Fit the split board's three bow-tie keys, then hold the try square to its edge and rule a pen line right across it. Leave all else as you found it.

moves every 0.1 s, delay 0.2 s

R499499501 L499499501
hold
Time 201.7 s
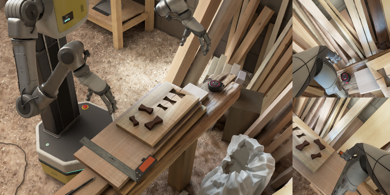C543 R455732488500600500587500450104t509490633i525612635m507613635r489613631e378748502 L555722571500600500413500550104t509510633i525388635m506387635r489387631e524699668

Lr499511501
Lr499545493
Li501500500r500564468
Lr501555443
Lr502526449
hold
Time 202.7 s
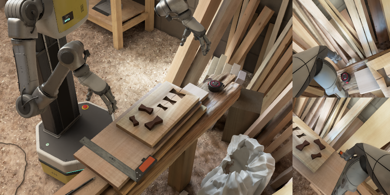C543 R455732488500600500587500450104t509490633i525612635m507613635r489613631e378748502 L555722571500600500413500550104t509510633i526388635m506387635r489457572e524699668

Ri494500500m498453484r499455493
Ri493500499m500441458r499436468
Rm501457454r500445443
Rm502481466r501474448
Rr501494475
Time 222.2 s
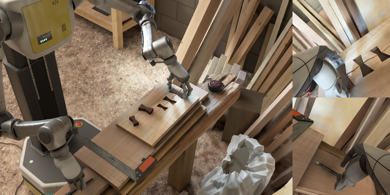C543 R436776422500600500561500421011t517532622i518570624m507547580r489543571e347755479 L538768546500600499422500563079t511497634i526402636m507402635r489454560e496719649

Lt501493500i500507500m500508500
Lt502490500i500510500m500511500
Lt502489500i500511500m500511500
Lt501491500i500505500m500505500
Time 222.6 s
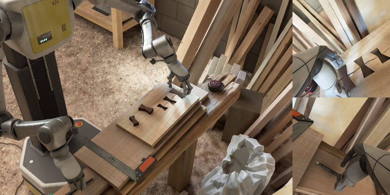C543 R436776422500600500561500421011t517532622i518570624m507547580r489543571e347755479 L538766546500600499422500563067t512491634i526409636m507409635r489457571e496718649

Lt501497500i500504500m500504500
Lt500497500
Lt500497500i500504500m500503500
Lt500499500i500501500m500501500
hold
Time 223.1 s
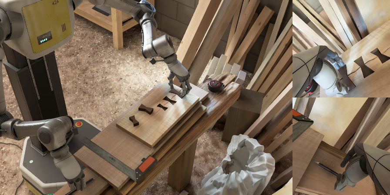C543 R436776422500600500561500421011t517532622i518570624m507547580r489543571e347755479 L538766546500600499422500563052t513484634i526416636m507416635r489457571e496718649

L499501501m500499500
L499504501i500499500
L499505500
hold
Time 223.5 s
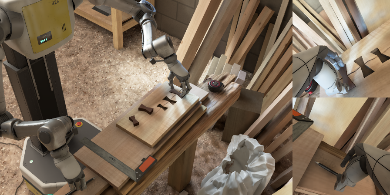C543 R436776422500600500561500421011t517532622i518570624m507547580r489543571e347755479 L538767547500600499422500563050t513483634i526416636m507416635r489457571e496719649

hold
L499493500t500501500i500497500m500497500
L498486499500499500500t499505500i500493500m500493500
L491480494500498500500t499508500i500491500m500491500
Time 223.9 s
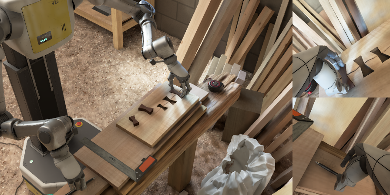C543 R436776422500600500561500421011t517532622i518570624m507547580r489543571e347755479 L538767547500600499422500563051t513483634i526416636m507416635r489457571e496719649

L481481487500498500500t498509500i500491500m500491500
L471488479500497500500e504510479
L464495473501496500500e501518470
L461499470501495500500e498523464
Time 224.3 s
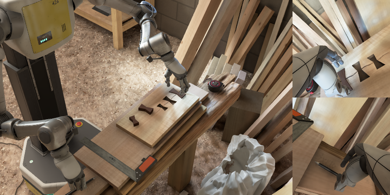C543 R436776422500600500561500421011t517532622i518570624m507547580r489543571e347755479 L531760541500600499420501560070t512492634i526405636m507405635r489457571e497720645

L461500469500495500500e495524462
L461501470500495500500e494523460
L461500471500495500500e492521459
L463500473500496500500
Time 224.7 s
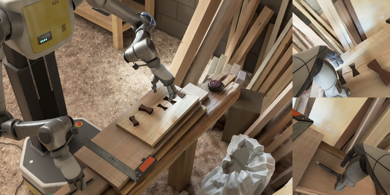C543 R436776422500600500561500421011t517532622i518570624m507547580r489543571e347755479 L515760529500600499415501553072t511493634i526405636m507405635r489457571e495730629

L467500475501496500500
L475500481501497501500
L483500488500498501500
L492500495
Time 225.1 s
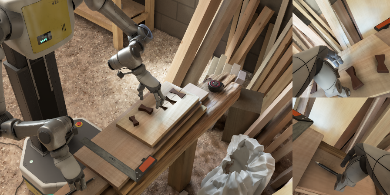C543 R436776422500600500561500421011t517532622i518570624m507547580r489543571e347755479 L502760518500600500412500548072t511493634i526405636m507405635r489457571e491737614

hold
hold
hold
hold
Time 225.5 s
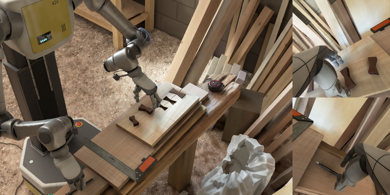C543 R436776422500600500561500421011t517532622i518570624m507547580r489543571e347755479 L500761517500600500412500548072t511493634i526405636m507405635r489457571e490738612

hold
hold
L500500502
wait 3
L499505500
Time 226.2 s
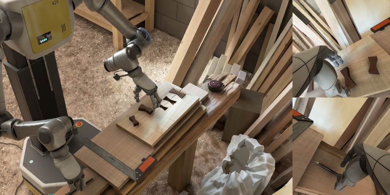C543 R436776422500600500561500421011t517532622i518570624m507547580r489543571e347755479 L500761517500600500412500548072t511493634i526405636m507405635r489457571e490738613

L499512500500500499500
L499515500
L499513500e499501502
L499508500
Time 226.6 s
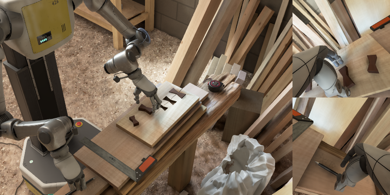C543 R436776422500600500561500421011t517532622i518570624m507547580r489543571e347755479 L500765517500600500412500548072t511493634i526405636m507405635r489457571e489739613

L499502500500500500500
L499500501
Lt500498500i500501500m500502500
Lt501495500i500505500m500505500
Lt501492500i500508500m500509500
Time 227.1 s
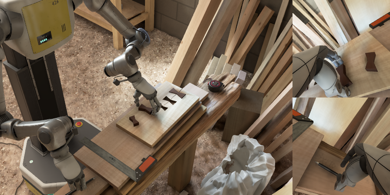C543 R436776422500600500561500421011t517532622i518570624m507547580r489543571e347755479 L500767517500600500412500548072t511493634i526405636m507405635r489457571e489739614

Lt502490500i500510500m500510500
Lt502489500i500511500m500511500
Lt500496500i500501500m500501500
Lt501487499i499503500m500503499r500499497
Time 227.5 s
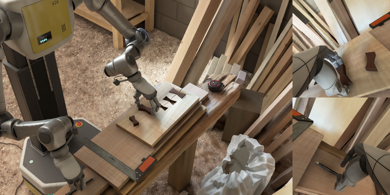C543 R436776422500600500561500421011t517532622i518570624m507547580r489543571e347755479 L500767517500600500412500548059t512487634i526412636m507412635r489457571e489739614

Lt501478497i499506499m500507498r500500497
L500498501t501478497i499509499m500509498r500500497
L500492501t501477496i499512498m500513497r500500497
L501485501t501478496i499513498r500500497
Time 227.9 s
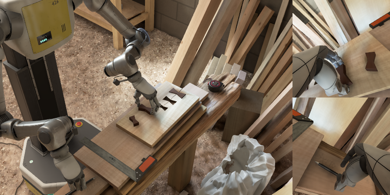C543 R436776422500600500561500421011t517532622i518570624m507547580r489543571e347755479 L500767517500600500412500548057t513485634i526412636m507412635r489456568e489739614

L507481505500501500500t501478496r500500497
L516482511500503500500t501477496r500499497
L527489518500505500500t502476496i499511499r500499497
L536495524500507500500t502476496m499511498r500499497e515478535
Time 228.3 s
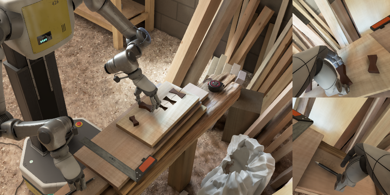C543 R436776421500600500561500421011t517532622i518570624m507547580r489543571e347755479 L502761518500600500413500549056t513486634i526413635m507413635r489456565e492737615

L541499526500507500500t502477496e515475539
L540499526499507500500t501477496r500499498
L535500523499506500500t501477497
L528500519499505500500t501477497r500498499
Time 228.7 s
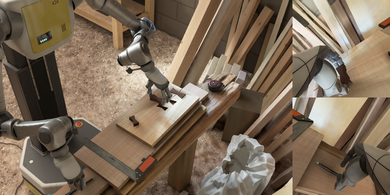C543 R436776422500600500561500421011t517532622i518570624m507547580r489543571e347755479 L517760527500600500418500557056t513486634i526413635m507413635r489455562e497727631

L517504512500503500500t501477497
L508507506500502500500t501477496
L502505502t501477496
L500501500500500499500t501477496
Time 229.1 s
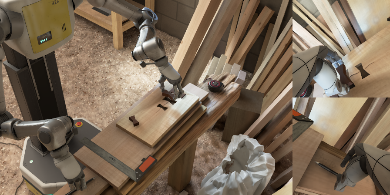C543 R436776422500600500561500421011t517532622i518570624m507547580r489543571e347755479 L528761534499600500422500562056t513486634i526413635m507413635r489453560e498723638

L498499500t501477496
Lt501477496
L499500500t501477496
L499505500t501477496
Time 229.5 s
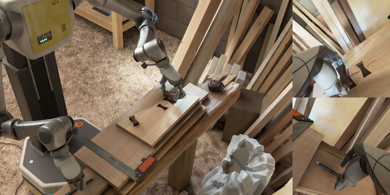C543 R436776422500600500561500421011t517532622i518570624m507547580r489543571e347755479 L528762534500600500422500563056t513486634i526413635m507413635r489453560e498723638

L498509500t501477496
L498509500t501477496
L499506500t501477496
L499504501t501477496
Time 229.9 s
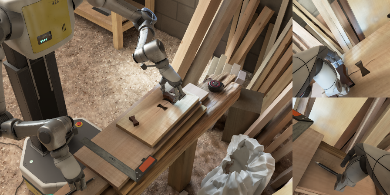C543 R436776422500600500561500421011t517532622i518570624m507547580r489543571e347755479 L528765534500600500422500563056t513486634i526413635m507413635r489453560e497725638

L499504501t501477496
L499504500t501477496
L499504500t501477496
Lt501477496
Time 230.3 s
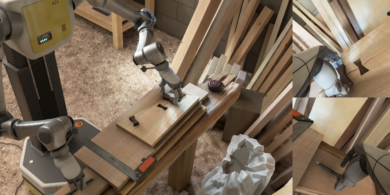C543 R436776422500600500561500421011t517532622i518570624m507547580r489543571e347755479 L528767534500600500422500563056t513486634i526413635m507413635r489453560e496726638

Lt501477496
Lt501477496
Lt501477496
Lt500483497i499509499m500509498
R499499500 Lt500494500i500503500m500503500
Lt500501500i500499500m500499500
hold
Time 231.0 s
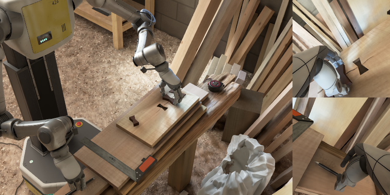C543 R436776422500600500561500421011t517532622i518570624m507547580r489543571e347755479 L528768534500600500422500563057t513486634i525413635m507413635r489453560e496726638

Li500499500m500499500
Lt500501500i500499500m500499500
Lt500502500i500497500m500497500
Lt500503500i500496500m500496500
L499499500m500496500
L499495500i500499500
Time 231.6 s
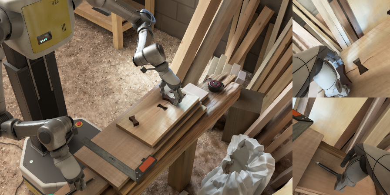C543 R436776422500600500561500421011t517532622i518570624m507547580r489543571e347755479 L528768534500600500422500563062t512489634i526410635m507410635r489453560e496726638

L499492500t500498500i500502500m500501500r500504511
L500493500t501494500i500506500m500506500
Lt502490500i500509500m500510500r500502509
L499498501t502489500i500511500m500512500
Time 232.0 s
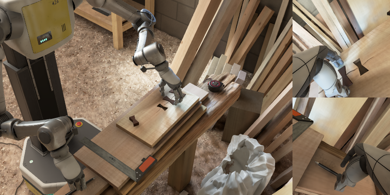C543 R436776422500600500561500421011t517532622i518570624m507547580r489543571e347755479 L528766534500600500422500563065t512490634i526409635m507408635r489456566e496725638

Lt500499500i500501500m500500501
Lt500495500i500503500m500502500r500500499
Lt500501500m500501500r500500501
Lt501496500i500505500m500506500r500500501
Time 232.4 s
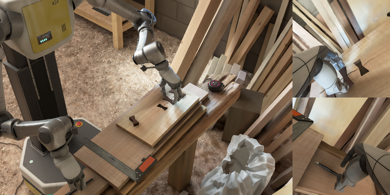C543 R436776422500600500561500421011t517532622i518570624m507547580r489543571e347755479 L528766534500600500422500563048t513481634i526417635m507417636r489456571e496725638

Lt501496500i500505500m500505500r500500501
Lt500493499m500503499r500500499
Lt500501500i500501500m500501500
Lt499500500i500501500m500501500
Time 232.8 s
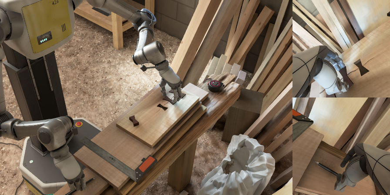C543 R436776422500600500561500421011t517532622i518570624m507547580r489543571e347755479 L528766534500600500422500563039t514477634i526422635m507422635r489456572e497725638

L499500500t500493499i500504499m500504499r500500499
L499503500t500499500i500501500m500501500r500500501
L499506500i500499500m500499500r500500501
hold
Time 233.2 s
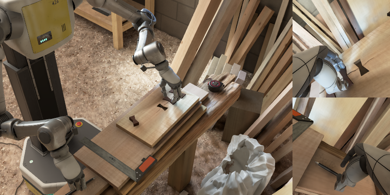C543 R436776422500600500561500421011t517532622i518570624m507547580r489543571e347755479 L528767534500600500422500563031t515472633i526425635m507425634r489456571e496725638

L499502501
hold
Lt499503501i500498501
L499500501t499506501i500496501m500498501
L499493501t498510501i500491501m500494501
L498485499t498514500i500486500m500491500e507493498
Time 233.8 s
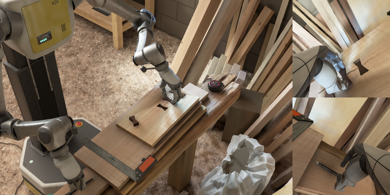C543 R436776422500600500561500421011t517532622i518570624m507547580r489543571e347755479 L528767534500600500422500563035t515474634i526424635m507423635r489456572e496726638

L489480491500503500500t499509500m500491500e509493492
L478482482500507500500t499504499i500496499e508497485
L468489474500510500500e505504478
L462496469500511500500t500499500e502509473
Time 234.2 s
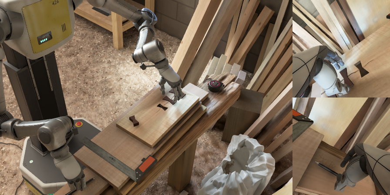C543 R436775422500600500561500421011t517532622i518570624m507547580r489543571e347755479 L525762531500600500424500565059t512487634i526410636m507413635r489456572e499724635

L460499466500512500500e501510469
L459500465500512500500e500510468
L459500467500512500500
L460500467500512501500
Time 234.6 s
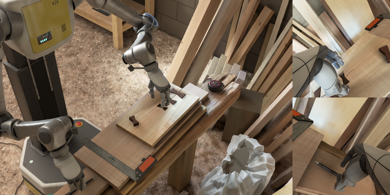C543 R436776422500600500561500421011t517532622i518570624m507547580r489543571e347755479 L509760518500600500436500577059t512487634i526412635m507412636r489456572e499728623

L462500468499512501500
L465500471499510500500
L473499479500508500500
L482499487500505500500
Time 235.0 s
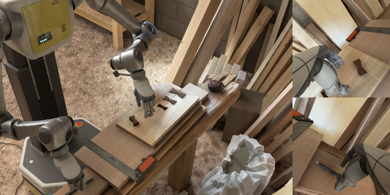C543 R436776421500600500561500421011t517532622i518570624m507547580r489543571e347755479 L493761504500600500450500586058t513486634i526412635m507412636r489456572e497731609

L491499494499503500500
hold
hold
hold
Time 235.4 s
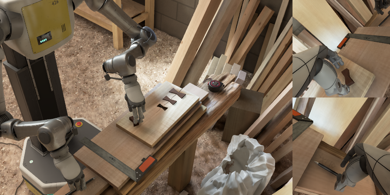C543 R436776421500600500561500421011t517532622i518570624m507547580r489543571e347755479 L486761499501600500456500590058t513486634i526412635m507412636r489456572e497732605

L500506500500500501500
L500513500
L499516500e497503501
L499514500500499500500
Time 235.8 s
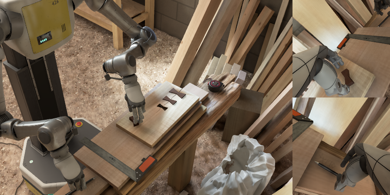C543 R436776421500600500561500421011t517532622i518570624m507547580r489543571e347755479 L487762499500600500456500590058t513486634i526412635m507412636r489456572e496733606

L500509500
hold
hold
Lt500499500i500502501m500502500
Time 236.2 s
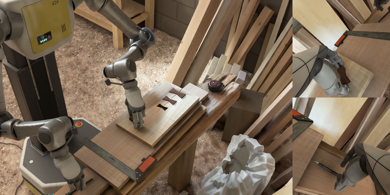C543 R436776421500600500561500421011t517532622i518570624m507547580r489543571e347755479 L487768498499600500455500589058t513486634i526412635m507412636r489456572e495734606

Lt501495500i500505501m500506500
L499499501t501492500i500509500m500509500
Lt502489500i500510500m500511500
Lt502489500m500506500
Lt500498499i500502499m500502499
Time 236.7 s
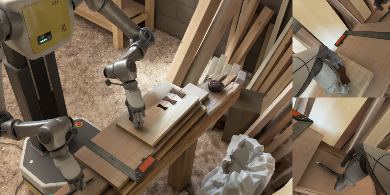C543 R436776421500600500561500421011t517532622i518570624m507547580r489543571e347755479 L487768498499600500455500589047t513481634i526418636m507419636r489456572e495734606

Lt501489498i499505499m500505498r500500498
Lt501481496i499509498m500510497r500500497
L499498501t502478495i499510498m500510497r500500497
L499490501t502477495i499512498m500512497r500500497
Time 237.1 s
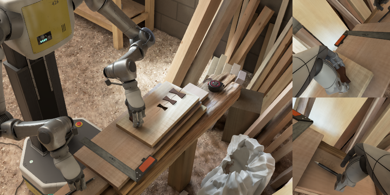C543 R436776421500600500561500421011t517532622i518570624m507547580r489543571e347755479 L487768498499600500455500589044t514480634i526420635m507420636r489456571e495734606

L502482502t502478495r500500497
L511481509500496500500t502478495m499512496r500500497
L522484517500491500500t502478495r500500497
L533491526500487500500t502478495r500499497
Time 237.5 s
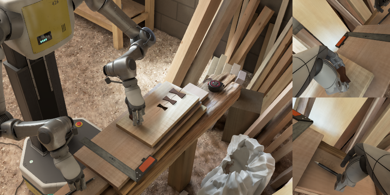C543 R436776421500600500561500421011t517532622i518570624m507547580r489543571e347755479 L487763499499600500455500589042t514479634i526421636m507420636r489456567e497732606

L539497531500485500500t502478495r500499497e504493527
L542500534500484500500t502478495r500499497e504492529
L542499533500484499500t502478495
L538499530501485499500t502477495r500499498
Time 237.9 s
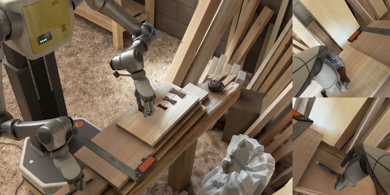C543 R436776422500600500561500421011t517532622i518570624m507547580r489543571e347755479 L502760510499600499438500578042t514480634i526421636m507421635r489455563e498729618

L533500526501487499500t502477495
L521504517500491499500t502477495r500498499
L510508509t502477495
L503506503t502477495
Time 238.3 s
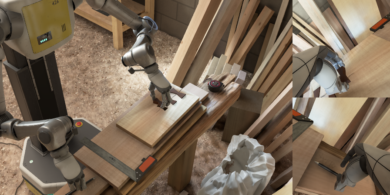C543 R436776422500600500561500421011t517532622i518570624m507547580r489543571e347755479 L518760521500600500423500564042t514480634i526421636m507421635r489454561e498728626

Lt502477495m500511497
Lt502477495
L499499500500499500500t501477495
Lt501477495
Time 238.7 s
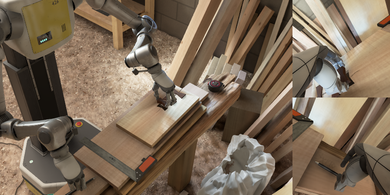C543 R436776422500600500561500421011t517532622i518570624m507547580r489543571e347755479 L519762523500600500422500563042t514480634i526421636m507421635r489453560e497729627

Lt501477495
Lt501477495
Lt501477495
Lt501477495
L498499500t501477495
Lt501477495
L499499500t501477495
Lt501477495
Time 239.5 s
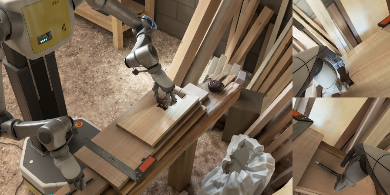C543 R436776422500600500561500421011t517532622i518570624m507547580r489543571e347755479 L519762523500600500422500562042t514480634i526421636m507421635r489453560e497729626

Lt501477495
L500502501t501477495
L500506501500500501500t501477495
L499509501t501477495
L499508501t501477495
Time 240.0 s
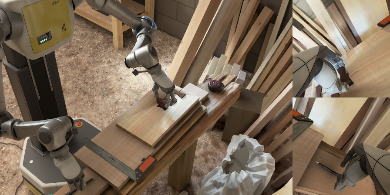C543 R436776422500600500561500421011t517532622i518570624m507547580r489543571e347755479 L519764523499600500422500562042t514480634i526421636m507421635r489453560e497729626

L499506500t501477495
L500504500t501477495
L500504501t501477495
L499504501t501477495
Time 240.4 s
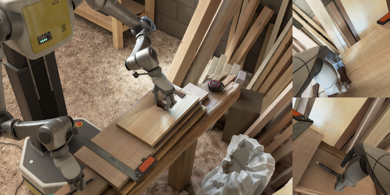C543 R436776422500600500561500421011t517532622i518570624m507547580r489543571e347755479 L519767522499600500422499562042t514480634i526421636m507421635r489453560e496730626

L499503501t501477495
Lt501477495
Lt501477495
Lt501477495
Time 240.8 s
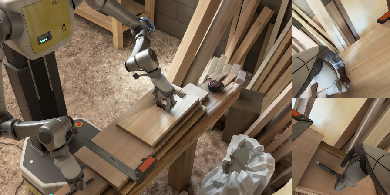C543 R436776422500600500561500421011t517532622i518570624m507547580r489543571e347755479 L519768523499600500422500562042t514480634i526421636m507421635r489453560e495731627

Lt501477495
Lt501488498i499506499m500506499
Lt500499500i500500501m500501500
Lt500501500i500499500m500499500
hold
Lt500501500i500499500m500499500
Li500498500m500498500
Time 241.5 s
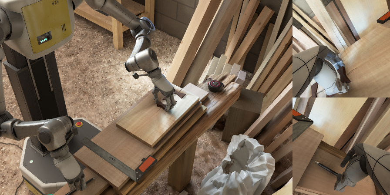C543 R436776422500600500561500421011t517532622i518570624m507547580r489543571e347755479 L519768523499600500422500562046t513482634i526420636m507420635r489453560e495731627

Lt500502500i500496500m500496500
Lt500502500i500495500m500496500
Lm500496500
Lt500500499
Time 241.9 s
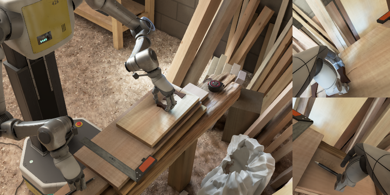C543 R436776422500600500561500421011t517532622i518570624m507547580r489543571e347755479 L519768523499600500422500562050t513483634i526418636m507417635r489453560e495731627

L500498500t500499500i500497500
L499493500
L499492500t501496500i500504499m500503500r500504511
Lt501493500i500509500m500507500
Lt502490500i500512500m500510500r500502509
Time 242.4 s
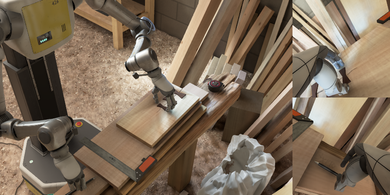C543 R436776422500600500561500421011t517532622i518570624m507547580r489543571e347755479 L519767522499600500422500562053t513483634i526414636m507415635r489453560e496730626

Lt502489500i500511500m500511500
Lt500499500i500501500m500501500
Lt500493499i499504499m500504499r500500499
Lt500501500i500502500m500502500r500500501
